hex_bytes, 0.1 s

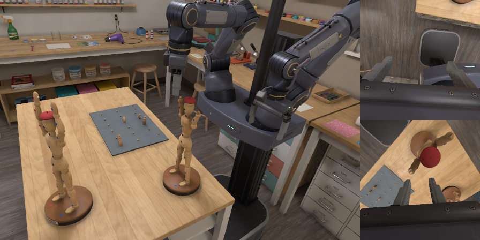R 13 325 726, 0 100 0, -11 0 -99, 35. L 327 441 709, 0 100 0, -58 0 81, 110. Base. Camera 707, 4 52 85, 100 -7 0

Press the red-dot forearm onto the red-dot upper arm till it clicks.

71575C864803803881AD98057FF801800800800000800800800
